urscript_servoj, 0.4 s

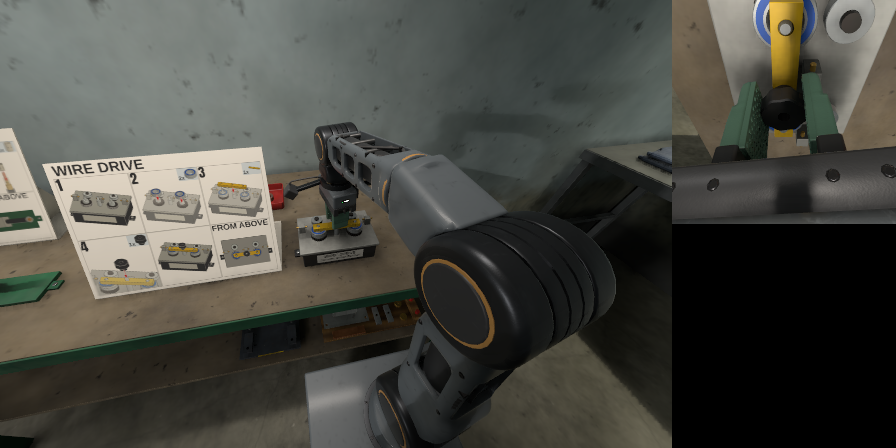R joints -10 -1 101 0 80 90, 423 67 114, 0 0 -100, 98 19 0, 29. Torso joints 270. Base. Camera 21 150 483, 71 -14 -69, -20 -98 0
servoj([-0.1828, -0.0139, 1.7674, -0.0040, 1.3895, 1.5652])
rq_move(176)
set_torso([0.270])
set_base([0.000, 0.000, 0.0000])

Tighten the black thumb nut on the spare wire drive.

servoj([-0.1775, -0.0148, 1.7689, 0.0068, 1.3872, 2.4859])
rq_move(255)
set_base([0.000, 0.000, -0.0002])
